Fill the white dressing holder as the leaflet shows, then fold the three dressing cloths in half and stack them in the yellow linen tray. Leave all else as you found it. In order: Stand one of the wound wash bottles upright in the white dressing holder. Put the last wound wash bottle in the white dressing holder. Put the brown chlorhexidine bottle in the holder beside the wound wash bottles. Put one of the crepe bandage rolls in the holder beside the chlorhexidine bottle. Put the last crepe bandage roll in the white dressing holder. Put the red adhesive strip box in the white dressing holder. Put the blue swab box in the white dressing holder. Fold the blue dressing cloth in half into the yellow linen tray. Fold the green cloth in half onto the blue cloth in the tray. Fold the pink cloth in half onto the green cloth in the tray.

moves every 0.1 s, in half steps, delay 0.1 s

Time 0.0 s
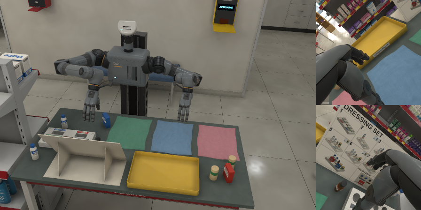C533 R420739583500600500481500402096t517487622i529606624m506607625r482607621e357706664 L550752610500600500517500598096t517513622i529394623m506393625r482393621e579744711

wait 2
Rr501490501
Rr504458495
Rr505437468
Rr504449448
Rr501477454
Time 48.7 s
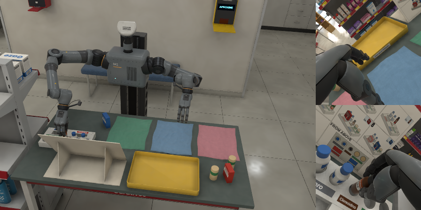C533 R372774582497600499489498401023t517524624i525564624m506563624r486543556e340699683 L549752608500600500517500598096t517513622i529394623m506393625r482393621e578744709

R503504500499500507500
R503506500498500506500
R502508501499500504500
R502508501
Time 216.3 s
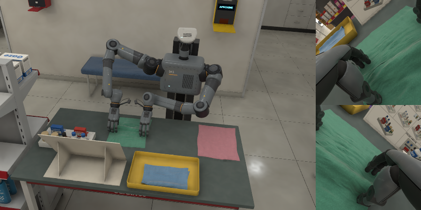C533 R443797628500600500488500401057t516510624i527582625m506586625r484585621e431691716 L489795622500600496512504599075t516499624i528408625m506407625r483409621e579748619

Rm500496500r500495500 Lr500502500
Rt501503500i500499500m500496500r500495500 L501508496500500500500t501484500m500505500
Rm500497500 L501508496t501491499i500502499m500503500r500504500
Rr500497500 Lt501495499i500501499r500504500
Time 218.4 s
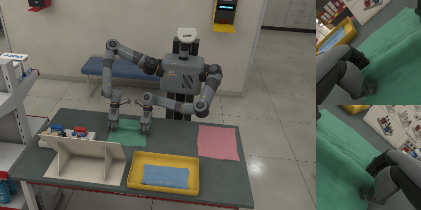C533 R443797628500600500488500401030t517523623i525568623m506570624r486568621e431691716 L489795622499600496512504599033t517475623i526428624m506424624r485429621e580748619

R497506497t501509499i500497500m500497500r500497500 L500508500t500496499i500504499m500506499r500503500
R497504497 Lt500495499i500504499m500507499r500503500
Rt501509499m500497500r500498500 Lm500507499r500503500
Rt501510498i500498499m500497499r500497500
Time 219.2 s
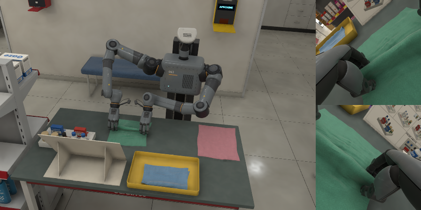C533 R443797628500600500488500401016t517530622i525562624m506564624r486562621e431691715 L489795622499600496512505599021t517468622i525433623m506428624r486434621e580748619

Ri500498500m500498500r500498500 Lt500498499
R498504499t500504499r500498500 Li500502500m500506499
Rt500504500i500498500m500498500r500498500 Lt500499500
Rt500503500i500498500m500498500r500498500
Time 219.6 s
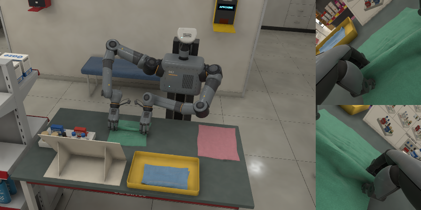C533 R443797627500600499488499401009t517536621i525560624m506562624r486560621e431691715 L489795621499600495512505599017t517466621i525435623m506429624r486436621e580748619

R497504503t500503500m500498500r500498500 Lr500501500
Rt500503499i500497499m500497500r500497500 Lt500499500m500506500
hold
Ri500497499 Li500501500
Lt500499500m500506499r500501500
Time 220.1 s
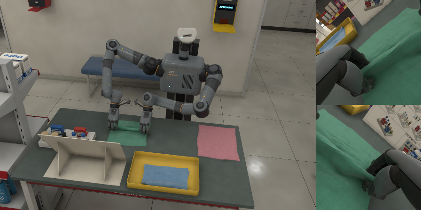C533 R443797627500600499489499401002t517540621i524557623m506560624r487556621e431691715 L489795621499600495512505599015t517465621i525437623m506430625r486437621e580748619

Rt500501500m500498500
Lt500499500i500501500
Rt500502500m500497500r500499500 Lt500499500m500506499
Ri500499500 Lr500501500
R499502504
R499494504i500498500m500497499r500498499 Lt500499500m500507499
R499490502t500502499m500497499
R500492500t500503499 Li500501500
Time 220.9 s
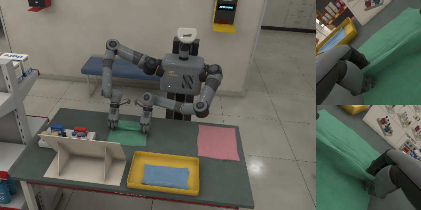C533 R442797627500600499488499401000t517540621i524556623m506558624r487555621e431691716 L489795621499600495512505599013t518464621i525438623m506431624r486439621e580748619

R500496500i500498499r500499500
L501508506t500499500r500501500
Rm500498500 Li500501500m500506499
Rt500502500i500498500m500499500
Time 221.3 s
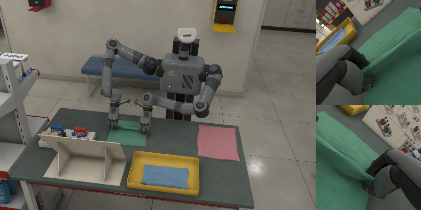C533 R442795627500600500488500401000t517540621i524556623m506557624r487553621e431690717 L489795621499600495512505599011t518463621i525439623m506432624r486440620e579748619

R499500494t500496501i500504501m500504500r499506501 Lt500499500
R499500492t500487502i501511502m500511501r499512500 Li500501500m500507499r500501500
R500498490t500483502i501515501m500514501r499516500
R499498492t500486501m500511500
R499498492r499508500 Lt500499500
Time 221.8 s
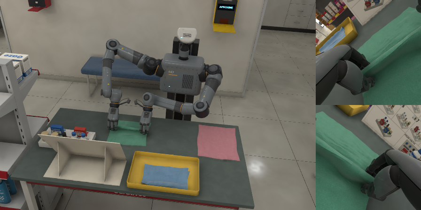C533 R442795626500600500488500401020t517530623i525566625m506566625r486564621e431691716 L489795621499600495512505599009t518462621i525440623m506433624r486440620e580748619

R499500492
R499500489 Li500501500r500501500
R499498492 Lt500499500
Lm500506500
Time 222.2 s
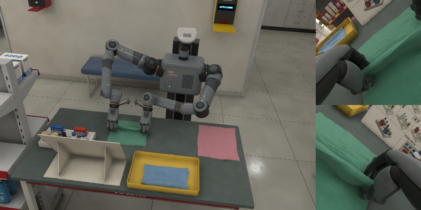C533 R442795624500600500488500401033t517522623i526571625m506572624r485572621e430691714 L489795621499600495512505599008t518461622i525440623m506434624r486441620e580748619

R500500500
Lt500498499i500501500m500507499r500501500
hold
Li500501500
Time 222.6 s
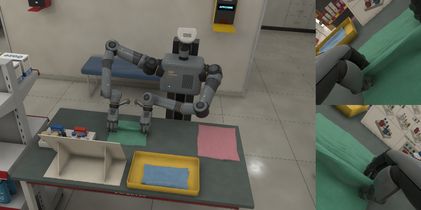C533 R442795623500600500488500401033t517522623i526571625m506572624r485572621e430691714 L489795621499600495512505599006t518460621i525441623m506434625r486442620e580748619

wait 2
R500504500
R500506500
R500508500
R500506500
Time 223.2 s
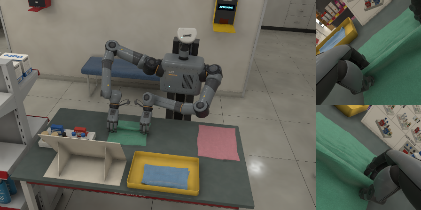C533 R442796623500600500488500401033t517522623i526571625m506572624r485572621e430692713 L489795621499600495512505599005t518460621i525441623m506435624r486442620e580748619

R500504500
hold
hold
hold
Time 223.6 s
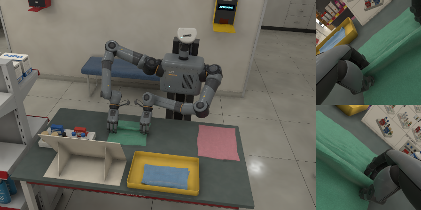C533 R442797623500600500488500401033t517522623i526571625m506572624r485572621e429692713 L489795621499600495512505599005t518460621i525441623m506435624r486442620e580748619

R499502502
R499506502
R500508500
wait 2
Rt500501500i500499500r500499500
R499506502t500505500i500495500m500496500r500495500
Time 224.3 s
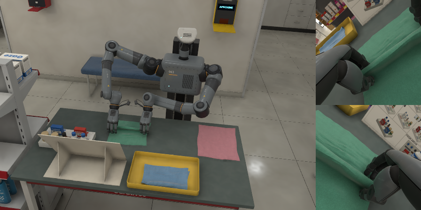C533 R442797623500600500488500401033t517522623i526571625m506572624r485572621e429692712 L489795621499600495512505599004t518460621i525441623m506436624r486442620e580748619

R499504502
Ri500495500m500496500r500495500
R497504500t501505500i499495500m500496500r500495500
Rt501500500i500495500m500496500r500495500
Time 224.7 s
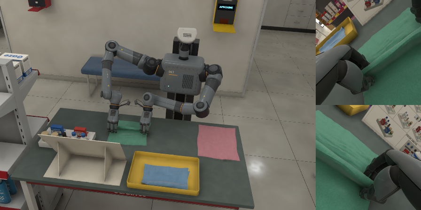C533 R442797623500600500488500401028t516523624i525567625m506568624r486567621e429692712 L489795621499600495512505599004t518460621i525441623m506436624r486442620e580748619

Ri499494500m500496500r500495500
Ri499494500m500496500r500495500
Ri499494500m500496500r500495500
Ri499493499m500496500r500495500
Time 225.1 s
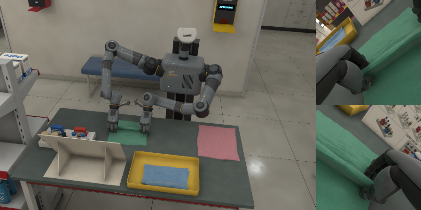C533 R442797623500600500488500401023t516523624i525562625m506563624r486561621e429692712 L489795621499600496512505599004t518460621i525442623m506436624r486442620e580748619

Ri499492499m500495500r500495500
Ri500497499m500495500r500495500
Rm500495500r500494500
Ri500498499m500495500r501494500
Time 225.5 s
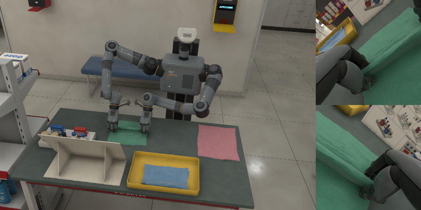C533 R442797622500600499488499401019t517523624i524558626m506558624r487555621e429692712 L489795621499600496512504599004t518460621i525442623m506437624r486442620e580748619

Rm500495500r500494500
Rm500495500
R499506502m500495500
Rt500505500i500497499m500500499r500500499
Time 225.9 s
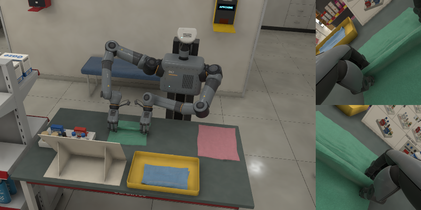C533 R442797623500600499488499401015t517523624i525559625m506552625r487548621e429692712 L489795621499600496512504599004t518460621i525442623m506437624r486442620e580748619

Rt500509499i500495498m500500499
Rt501513498i499492498m500499499
Rt501514497i499493498
R496504499m500498500
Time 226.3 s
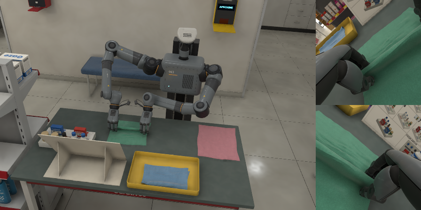C533 R442797623500600500488500401009t517526624i524554624m506550624r487548620e429692712 L489795622499600496512505599004t518460621i525442623m506437624r486442620e580748619

R497502497t500500501i500503501m500501501
Rt500498501i500500502m500498501
R497504500
Ri500495499
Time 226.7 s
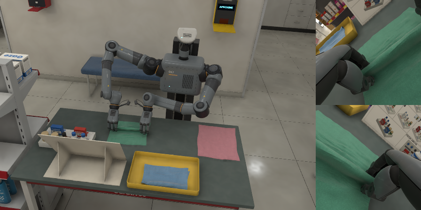C533 R442797623500600500488500401002t517532623i524553625m506549624r487548620e429692712 L489795621499600496512504599004t518460621i525442623m506437624r486442620e580748619

R499506502t500505500i500498499 Lr500501501
Rt500509498i500497498m500499499
Rt501512497i500496498m500498498
Rt501512497m500497498
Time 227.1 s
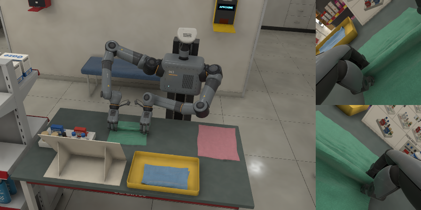C533 R442797623500600499488499401000t517532624i524549624m506548625r487548620e429692712 L489795621499600496512504599004t518460621i525442623m506437624r487443621e580748619

R498504499
R498504499
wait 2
Rt501515495i499493497m500495498 Lt500495499i500503499m500505499
Rt503525490i499487494m500492496 Lt501485494i499509497m500508498
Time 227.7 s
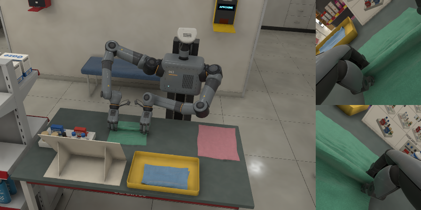C533 R442797623500600500488500401000t517533623i524549624m506548624r487548620e429692712 L489795621499600496512504599004t518460621i525442623m506437624r487443621e580748619

Rt504532486i499483492m500490495 L499506504t503479490i499513495m500511497
Lt503480490
R499502502 Lt503480490i499514494m500507497r500501500
Rt504532486i499483492 Lt503480490i499515494m500507497r500502500
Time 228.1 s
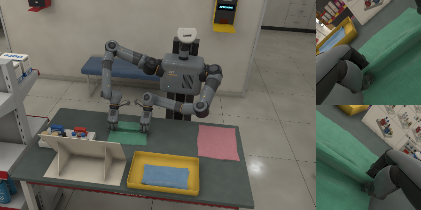C533 R442797623500600499489499401000t517534623i524549624m506549625r487548620e429692712 L489796622499600496512504599000t518456620i525441623m506443623r487444621e580748619

hold
R498506499i499482491m500489494 Lt503480490
Rt504532485 Li499516494
R499504502t504533485
Lt503479490m500507497r500501500
hold
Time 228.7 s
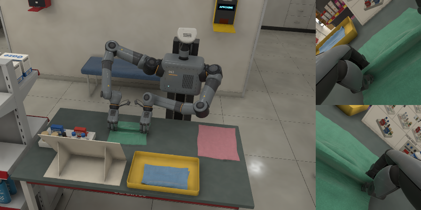C533 R442797623500600499489499401000t517534623i524548624m506548625r487548620e429692712 L489795622499600496511504599000t518456620i525441624m506443623r487445621e580748619

Lm500508497
Li499517494
Lr500501500
R499502502 L502504501t503478489i499518493
R498498499 L500500500m500508497
R498494499 L500496497
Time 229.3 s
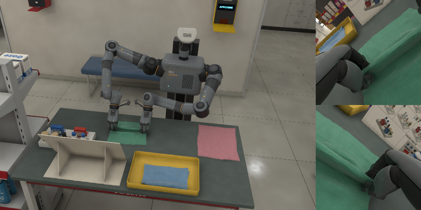C533 R442797623500600499488499401000t517534623i524548624m506548625r487548620e429692712 L489795622499600496512504599000t518456621i525441624m506443624r487447621e580748619

R497486497 L499488494503502500500
R500478497 L499480489m500508496r500501500
R499472494 L499472486503500500500
R499470494 L499470486e499482492
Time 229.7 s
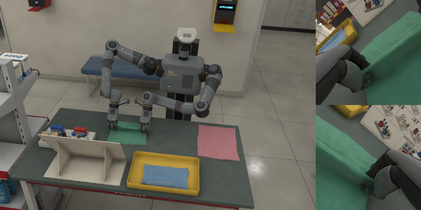C533 R442793622500600500488500401000t517535623i524549624m506549625r487548620e430691714 L488792620499600498512502599000t518455620i525441624m506444624r487447621e580747619

R499470494 L500468484501500498500e499470486
R499470492 L498468483501500498500e498456480
R500470490 L500468482503500500500e498452480
R502470488 L500468482e502450481
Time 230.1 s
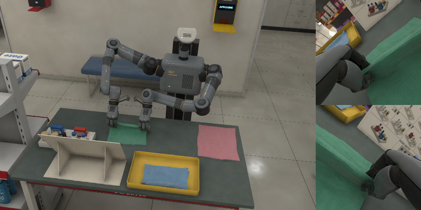C533 R442787621500600500488500401000t517535623i524549624m506549625r487548620e431690717 L488785617500600499512501599000t518455620i525442624m506444624r487448621e580741616

R502470488 L501470483503500500500e501450483
R500472487 L502472481e504456485
R503472484 L501470480e506468489
R502472481 L502470478
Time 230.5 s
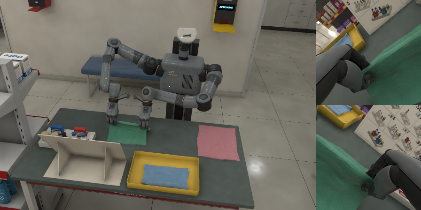C533 R442780618500600500488500401000t517535623i524549624m506549625r487548620e432689718 L488779613500600501512499599000t517455620i525442624m506444624r487448621e580730612

R504472480 L504472480
R504472480 L503472477e506470492
R504474480 L503474477e508458491
R503472477500502500500 L504474480e509466492
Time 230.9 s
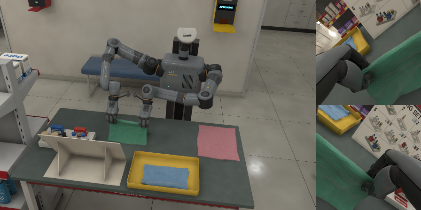C533 R443774613500600500488500401000t517535623i524549624m506549625r487548620e432689717 L489772608501600501512499599000t517455620i525442624m506444624r487448621e582725610

R505474478 L504474480e509482495
R504474480 L503472477e508488496
R502472478 L505472475e508488496
R505472478 L505474478e508488496
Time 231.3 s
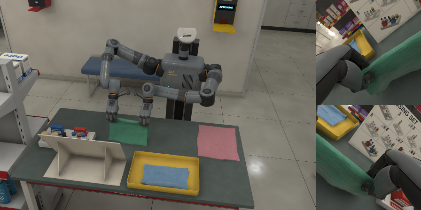C533 R444768609500600500487500401000t517535623i524549624m506549625r487548620e431690714 L489767603501600501512499599000t517455620i525442624m506444624r487448621e583720609

R505474478 L504474480e508484496
R504474480 L504474480
R504478483 L502476481
R503482487 L501480486
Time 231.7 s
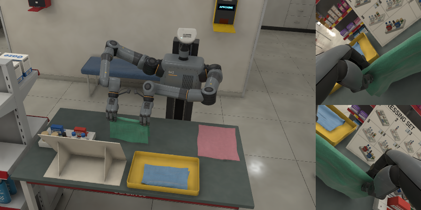C533 R445762604500600500487500401000t517535623i524549624m506549625r487548620e430691712 L490761599501600501512499599000t517455620i525442624m506444624r487448621e585717608

R502486488 L500486490
R501490493 L501492493499500502500
L501496496
hold
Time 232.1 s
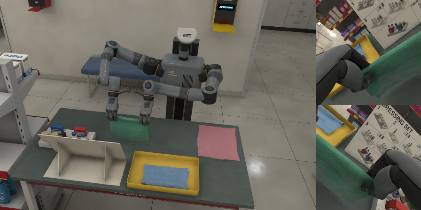C533 R445760602500600500487500401000t517535623i524549624m506549625r487548620e429691710 L490758597500600500512500599000t517455620i525442624m506444624r487448621e585715608

hold
R500500500
hold
hold
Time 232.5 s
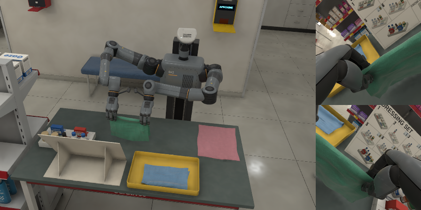C533 R445760602500600500487500401000t517535623i524549624m506549625r487548620e429691710 L490758596500600500512500599000t517455620i525442624m506444624r487448621e585715608

hold
hold
hold
hold
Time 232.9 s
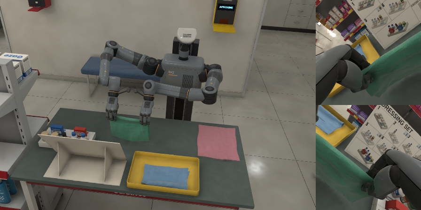C533 R445760602500600500487500401000t517535623i524549624m506549625r487548620e429691710 L490758596500600500512500599000t517455620i525442624m506444624r487448621e585715608

hold
hold
hold
hold
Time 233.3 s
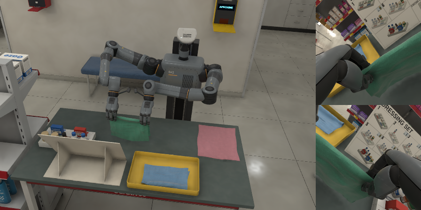C533 R445760602500600500487500401000t517535623i524549624m506549625r487548620e429691710 L490758596500600500512500599000t517455620i525442624m506444624r487448621e585715608

hold
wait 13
R507500498 L507500498
R512500495 L514500496
R520498491 L522500492
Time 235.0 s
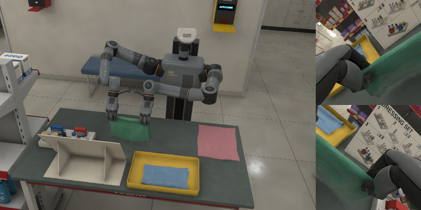C533 R445760602500600500487500401000t517535623i524549624m506549625r487548620e429691710 L491758596500600500512500599000t517455620i525442624m506444624r487448621e586715608

R527498489 L526498490
R533500488502498501500 L533498488
R538500485 L538500485
R540498483 L541500482
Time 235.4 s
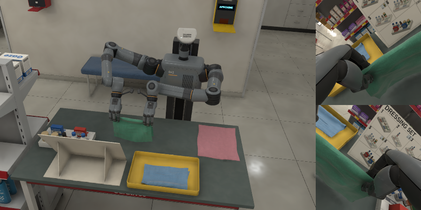C533 R451760599500600500488500401000t517535623i524549624m506549625r487548620e428692706 L496758594500600500512500599000t517455620i524442624m506444624r487448621e591716607

R542498483 L542500483
R542498483 L541500485
R542500483 L541500485e538494498
R541500485 L541498482
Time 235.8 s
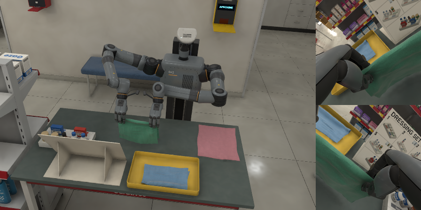C533 R460760596500600500488500401000t517535623i524549624m506549625r487548620e427693699 L505758590500600500512500599000t517455620i525442624m506444624r487448621e601717606

R541498485 L541500482
R540498483 L541500485
R540500483 L541498485500498500500
R540500483 L540500486
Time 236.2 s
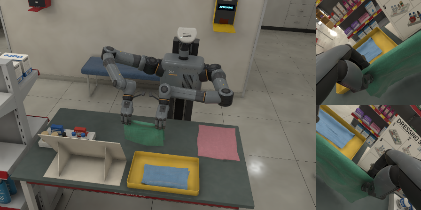C533 R469759592500600500488500401000t517535623i524549624m506549625r487548620e427694691 L514758586500600500512500599000t517455620i524442624m506444624r487448621e610716606

R542498483500498500500 L538500485
R542498483 L540498483
R541500485e509500461 L542500483
R541502485 L541500482e539494509
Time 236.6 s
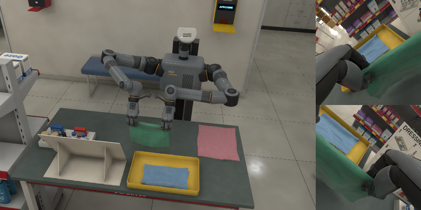C533 R478759588500600500489500401000t516535623i524549624m506549625r487548620e428696683 L523758583500600500512500599000t517455620i524442624m506444624r487448621e619717607

R541500482 L540500483e536492509
R540504483 L540504483e540494512
R540506483 L540506483
R538506482 L540506483
